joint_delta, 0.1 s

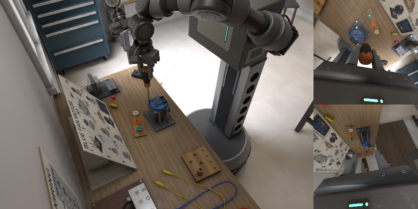R joints 116 58 -110 123 -41 28 -101, 448 -190 278, 0 69 -73, -100 0 0, 51. L joints 127 -1 -116 96 -59 34 34, 487 11 269, 0 0 -100, 45 -89 0, 32. Torso joints 700. Base. Camera 819 681 895, -33 -59 -74, -85 53 -5

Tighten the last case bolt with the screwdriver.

R501500500499500501500500 L526490457511559515238468
